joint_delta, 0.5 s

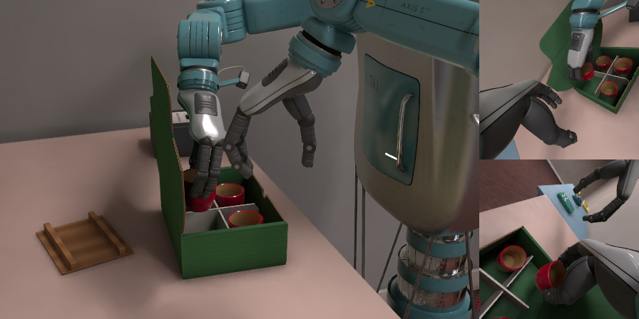R joints 90 13 -84 90 79 -56 -17, 501 83 131, 21 -1 -98, 2 100 -1, 50, tips 15 11 124, 21 77 125, 4 76 126. L joints 113 68 -89 132 82 -77 49, 425 232 219, -14 4 -99, -94 30 14, 63, tips 15 -8 124, 21 -86 125, 4 -86 125. Torso joints 258. Base. Camera 653 911 525, -23 -89 -39, -97 25 0

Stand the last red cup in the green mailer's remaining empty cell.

R439494473472454548479485t501515499i499491499m500495499 L500500500500500500500501t500500500i500500500m500500500
